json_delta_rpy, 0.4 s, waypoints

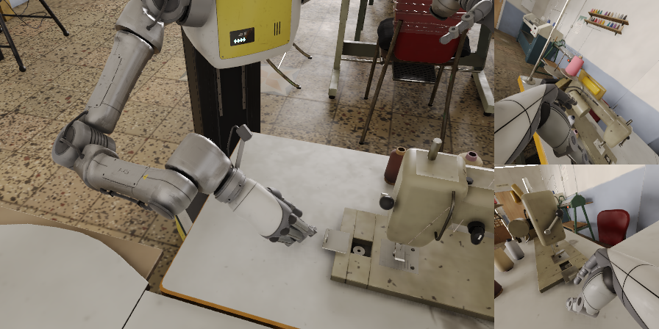R 641 -174 35, -2 72 -70, 100 1 -2, 17, tips 15 28 135, 17 74 135, 7 47 80, -11 44 72. L 574 252 258, 33 -87 -36, -93 -37 2, 104, tips 9 10 133, 25 -112 135, 6 -113 135, -11 -113 131. Camera 1045 -483 610, -68 33 -66, 45 89 -2

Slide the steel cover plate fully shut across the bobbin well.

{"right": {"position": {"x": 8.1, "y": 6.7, "z": -0.5}, "rotation": {"roll": 0.0, "pitch": 0.0, "yaw": 0.1}, "thumb": {"thumb_x": -0.1, "thumb_y": 0.1, "thumb_z": 0.0}, "index": {"index_x": -0.2, "index_y": 0.6, "index_z": 0.0}, "middle": {"middle_x": 0.0, "middle_y": 0.0, "middle_z": 0.1}, "ring": {"ring_x": 0.0, "ring_y": 0.0, "ring_z": 0.6}}, "left": {"position": {"x": 0.0, "y": 0.1, "z": -0.1}, "rotation": {"roll": 0.0, "pitch": -0.1, "yaw": 0.0}}}
